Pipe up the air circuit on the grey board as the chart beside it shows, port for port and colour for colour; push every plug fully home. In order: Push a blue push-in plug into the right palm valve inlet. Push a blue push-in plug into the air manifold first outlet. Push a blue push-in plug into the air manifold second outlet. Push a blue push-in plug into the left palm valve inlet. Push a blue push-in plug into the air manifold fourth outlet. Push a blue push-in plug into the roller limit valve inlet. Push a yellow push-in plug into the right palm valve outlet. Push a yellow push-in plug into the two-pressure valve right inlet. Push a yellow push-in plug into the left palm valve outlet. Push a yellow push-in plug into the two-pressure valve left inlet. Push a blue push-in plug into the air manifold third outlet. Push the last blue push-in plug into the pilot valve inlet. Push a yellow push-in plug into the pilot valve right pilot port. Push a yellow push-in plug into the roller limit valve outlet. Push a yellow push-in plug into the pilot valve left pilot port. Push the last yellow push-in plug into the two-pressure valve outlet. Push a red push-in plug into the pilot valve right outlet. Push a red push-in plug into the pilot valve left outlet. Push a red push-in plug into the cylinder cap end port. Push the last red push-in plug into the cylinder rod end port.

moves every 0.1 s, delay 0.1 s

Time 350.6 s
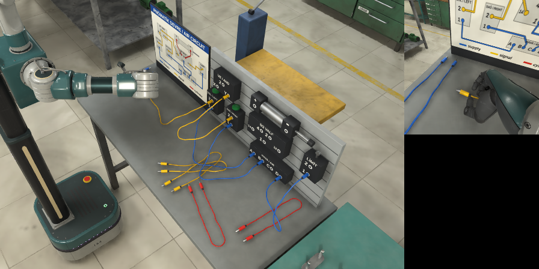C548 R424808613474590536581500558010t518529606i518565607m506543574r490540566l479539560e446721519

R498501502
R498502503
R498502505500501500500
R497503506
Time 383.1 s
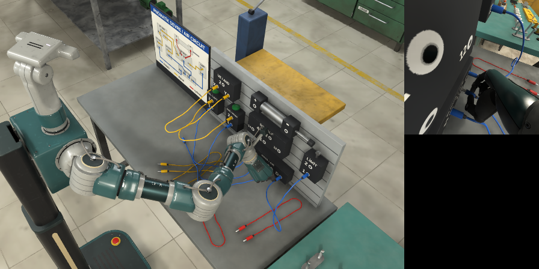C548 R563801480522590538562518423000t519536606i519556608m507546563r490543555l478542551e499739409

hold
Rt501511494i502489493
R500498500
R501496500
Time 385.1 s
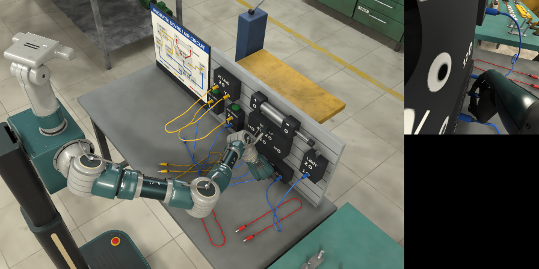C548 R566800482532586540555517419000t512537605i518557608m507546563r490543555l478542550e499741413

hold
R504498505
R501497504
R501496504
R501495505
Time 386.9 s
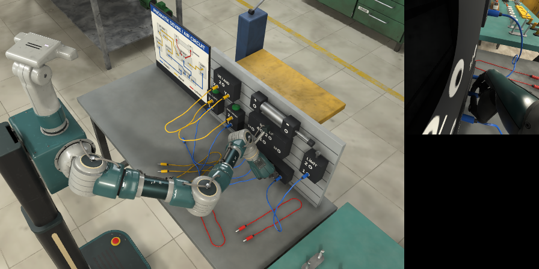C548 R567800483532586540555517418000t512537605i519557609m507546563r490543555l478542550e499741413

R499499501t500498500i499501500
R498498500t500498500i499501500
R496497499t500497500i499502500
R494494496t501493501i499507499m500499503r500498502l500498502
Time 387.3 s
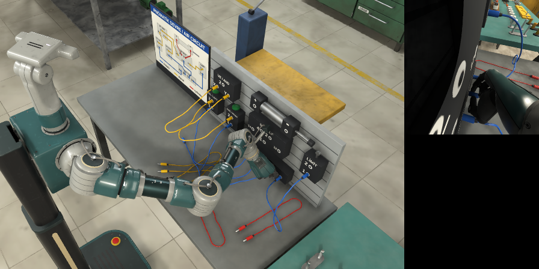C548 R567799483531586540555517418002t512535605i518560609m507546563r490543555l478542550e499740413

R491491493t503494501i499507498m500498507r500499504l500499503
R488487487t504496501m500498507r500498507l501498506e502492484
R483484484t504499501i500501500m500499507r500500505l500500504
R476482483500498500500i500499501m499500505r500499502l500499502
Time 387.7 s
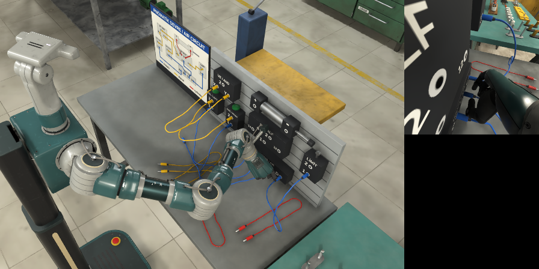C548 R564796480531586540555517418011t514529606i517566607m507543569r490541559l478541554e499739408

R468484486499495500500i500498500r500500502l500500502
R460487493499491500500t501500500
R455491502498486499500m500500501r500500502
R450495511498481499500r500500502l500500501e497496485
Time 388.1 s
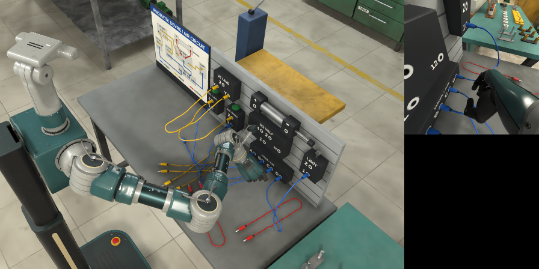C548 R551790474529586541561516422011t517529606i517565608m506543573r490541563l478540557e498736396

R446498518497478499500e499496493
R444499522497477499500r500500502
R443499523498476499500r500499501l501499501
R443500523498476499500
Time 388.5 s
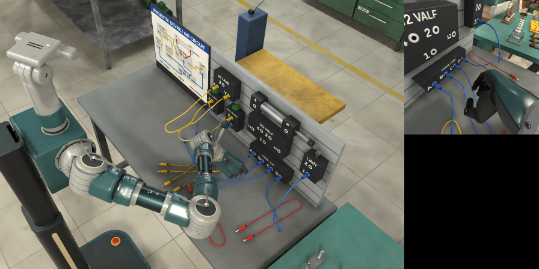C548 R529789481518588544581512443010t517529606i517565608m506543574r490541565l478540558e497735392

R444500523498476498500
R444500523499476498500e501504510
R444500523499476498500e502503512
R444501523499476497500e502505516
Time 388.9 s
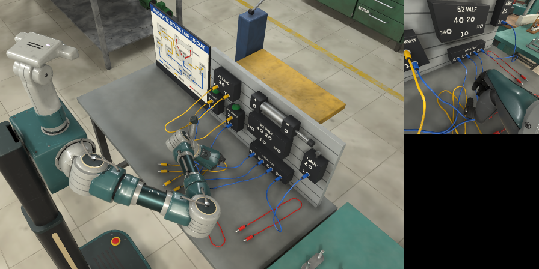C548 R505789490505589546596508474010t517529606i517565608m506543574r490540566l479539559e498737395

R444503523499476497500e501508519
R444506523499476498500e500510522
R444509523499477498500e499513524
R447513522500478498500e497514525
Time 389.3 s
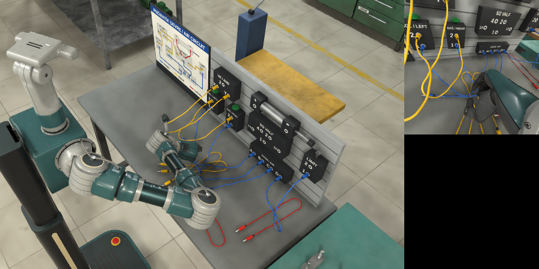C548 R481790500493589544600504508010t517529606i517565608m506543574r490540566l479539559e498741404

R452516520500480498500e496514523
R464519518500484498500e496513519
R476522516501488499500e495511515
R493522516501493499500
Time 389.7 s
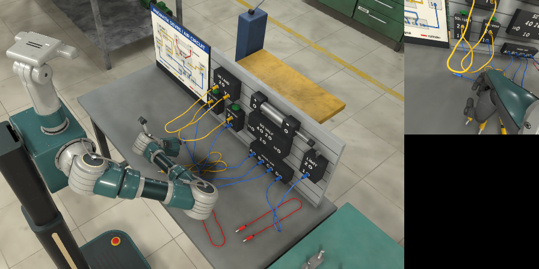C548 R461798509483590540593500538010t517529606i517565608m506543574r490540566l479539559e496748416

R508519517500497500500
R519514519500499500500
R524509521
R527507522e502494507
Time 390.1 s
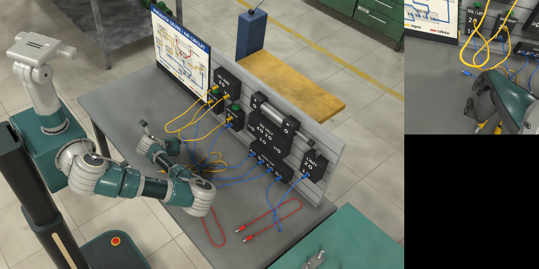C548 R464805515482590539591500542010t517529606i517565608m506543574r490540566l479539559e495749418

R527505522e503492509
R524504520
R519504516
R513502511
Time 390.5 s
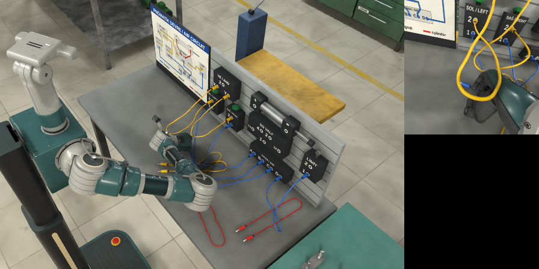C548 R475808525481590540591500542010t517529606i517565608m506543574r490540566l479539559e496747422

R507501507
R503500503
hold
hold
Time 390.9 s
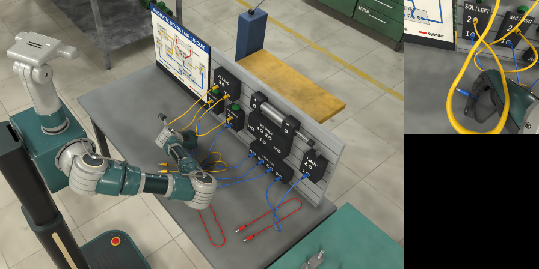C548 R479809528482590540591500542010t517529606i517565608m506543574r490540566l479539559e496747423

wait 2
R498500501
R498501502
R499502504500501500500
R499502505500502500500
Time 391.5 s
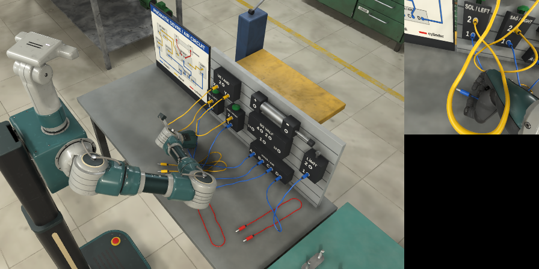C548 R479809528482590540591500542010t517529606i517565608m506543574r490540566l479539559e496747424

R499502506500503500500
R498502505
R498502505500502500500
R499502505500502500500
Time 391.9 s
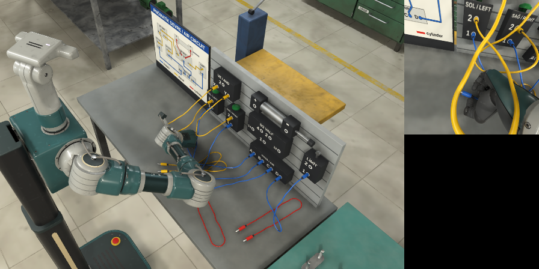C548 R479810530483590540592500539010t517529606i517565608m506543574r490540566l479539559e495749426

R498503504500502500500
R498504503
R499505501
R499505500e500499503
